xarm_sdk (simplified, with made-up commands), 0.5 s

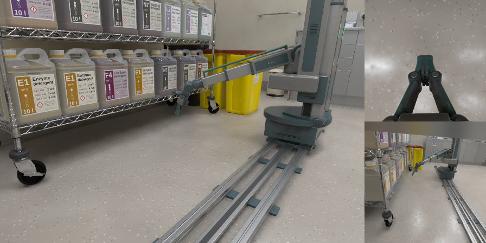R 758 391 194, 44 2 -90, 4 -100 0, 0. Base. Camera -349 1807 655, 57 -77 -28, -80 -60 1
arm.set_servo_cartesian([758.0, 390.6, 194.0, 180.0, -26.0, 2.5])
arm.set_gripper_position(0)
base.move(0.0, 0.0, 0.0)

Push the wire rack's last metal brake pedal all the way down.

arm.set_servo_cartesian([757.9, 390.7, 194.0, 179.9, -26.0, 2.5])
arm.set_gripper_position(9)
base.move(0.0, -9.8, 0.0)
